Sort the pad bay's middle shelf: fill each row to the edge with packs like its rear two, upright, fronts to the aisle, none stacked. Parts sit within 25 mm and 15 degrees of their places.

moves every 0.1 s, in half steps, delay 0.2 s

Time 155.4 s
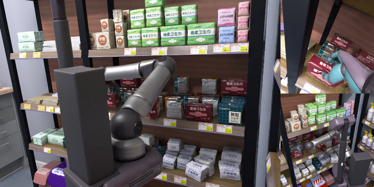C515 R441591582484594531537477590025t516527624i521567625m504567625r487565622l472565609e522541502

R515496495499472498500t499502500
R520498493496456498500t499502500
R523500493496444498500t499502500i500499500m500500501e571538465
R526498493497438500500l500499500e575550464
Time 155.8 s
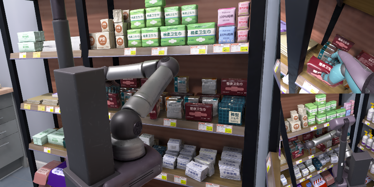C515 R443591582480594527524478594028t516524624i521567625m504567625r488564622l472565609e527543499

R528500492498436501500e570560468
R528498489500436500500r500497499e563564472
R528498489501436502500m500499500e555574479
R528500489503436500500l501499500e546584486
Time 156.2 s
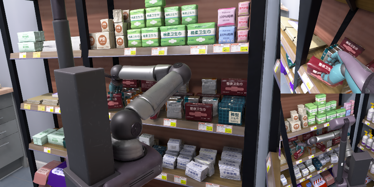C515 R447592580472595517489480597029t516523625i521567625m504567625r488564622l472564609e539552493

R528500489504436502500e536594496
R528500486504436502500e522604507
R528500486503436503500
R528500486504434505500
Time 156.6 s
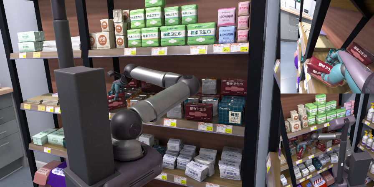C515 R451592578468594506455479587029t516523625i521567625m504566625r487563622l473564609e546566492

R526500491504436505500
R525500492504440507500
R520506493502454506500e480554523
R513514494503470503500
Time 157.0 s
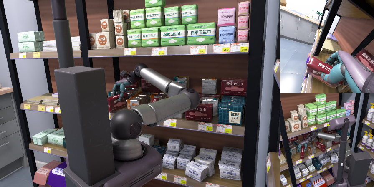C515 R456592576464593494425475561029t516523625i521567625m504566626r487563622l473564609e545580495

R507520496
R502522496500494500500
R500518497t499501500i500502500m500502500r500501500l499502501
Rt499493500i500510501m500510500r500511501l500509501
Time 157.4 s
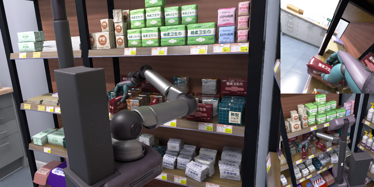C515 R457595576464593492420474554029t516523625i521567625m504566626r487563622l473564609e543586497

Rt499486500i500517500m500518500r500517501l499521501
Rt499485500i500517500m500518500r500521499l500520499
Rt500489499l501514498
Rr500509499l501507498
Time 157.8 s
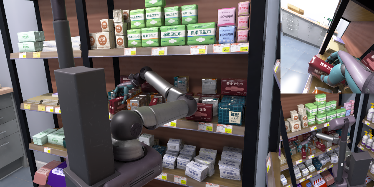C515 R457597576464593491420474554055t515512625i521582626m504582626r487579623l472583611e543586497

Rl500505499
Rt500499500
Rl500502499
hold
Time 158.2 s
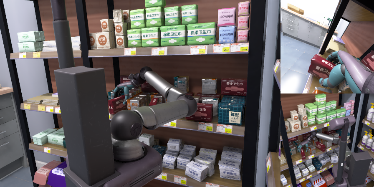C515 R457597576464593491420474554065t515507624i521587626m504587626r487588622l473589609e543586497

Rl500501500
hold
hold
hold
R500488497
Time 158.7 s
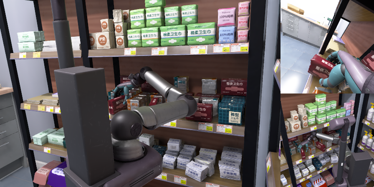C515 R457597576464593491420474554066t515506624i521587626m504587626r487588622l473590609e543586497

R500476497
R500466497
R500460497
R509456495503508503500e508484493
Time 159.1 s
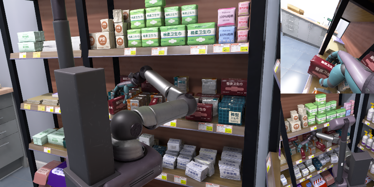C515 R457594576464593491420474554066t515506624i521587626m504587626r487588622l473590609e543584497

R522452492504518505500e523488475
R544446486508534509500e545488448
R560444480511544509500e559480425
R578452475513550509500e569482403
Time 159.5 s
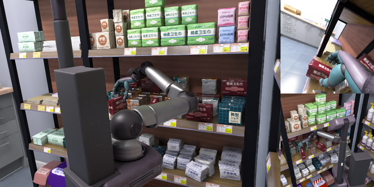C515 R460586575461592496426471560066t515506624i521587626m504587626r487588622l473590609e546581494

R593462467512552508500e571480386
R608476460512552505500e566484377
R618490456508552501500e559486370
R624496454507550496500
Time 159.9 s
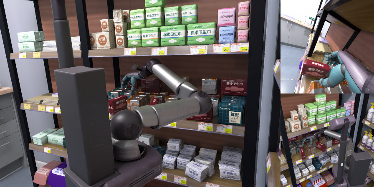C515 R475579571459590515448463577066t515506624i521587626m504587626r487588622l473590609e558578476

R624500454503548492500
R624500454499546490500e526464380
R624498454498546489500e515464389
R625496455495546488500e506458397
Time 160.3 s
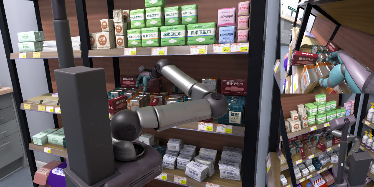C515 R496579564468590528471462588066t515506624i521587626m504587626r487588622l473590609e564573454

R625494455494546487500e498452406
R624494457491546487500e494450413
R624496457490546485500e489450423
R623498459488548486500e487452430
